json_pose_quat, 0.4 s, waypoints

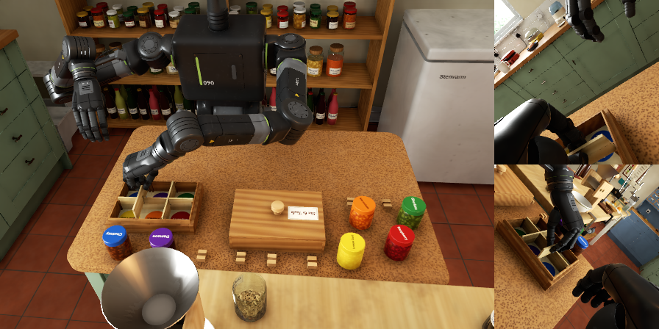R 420 -272 997, 13 5 -99, 92 38 14, 60, tips 14 9 124, 21 84 125, 4 84 125, -13 85 122, -28 87 109. L 558 -132 931, 0 -16 -99, -12 98 -16, 0, tips 15 -40 124, 22 -53 126, 8 -54 125, -10 -43 56, -22 -41 51. Base. Camera 1209 225 1590, -75 -10 -66, -11 99 -3
{"right": {"position": [0.420, -0.272, 0.997], "rotation": [0.038, 0.555, 0.829, 0.058], "gripper": 0.060, "thumb": [0.014, 0.009, 0.124], "index": [0.021, 0.084, 0.125], "middle": [0.004, 0.084, 0.125], "ring": [-0.013, 0.085, 0.122], "little": [-0.028, 0.087, 0.109]}, "left": {"position": [0.558, -0.132, 0.931], "rotation": [0.005, 0.062, -0.995, 0.081], "gripper": 0.000, "thumb": [0.015, -0.040, 0.124], "index": [0.022, -0.053, 0.126], "middle": [0.008, -0.054, 0.125], "ring": [-0.010, -0.043, 0.056], "little": [-0.022, -0.041, 0.051]}, "base": [0.000, 0.000, 0.000]}

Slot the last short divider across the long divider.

{"right": {"position": [0.420, -0.271, 0.997], "thumb": [0.015, 0.009, 0.124], "index": [0.021, 0.085, 0.125], "ring": [-0.013, 0.084, 0.122]}, "left": {"position": [0.559, -0.132, 0.929], "rotation": [-0.001, 0.061, -0.995, 0.081], "thumb": [0.023, -0.068, 0.111], "index": [0.020, -0.037, 0.119], "middle": [0.005, -0.036, 0.114], "little": [-0.021, -0.041, 0.052]}}
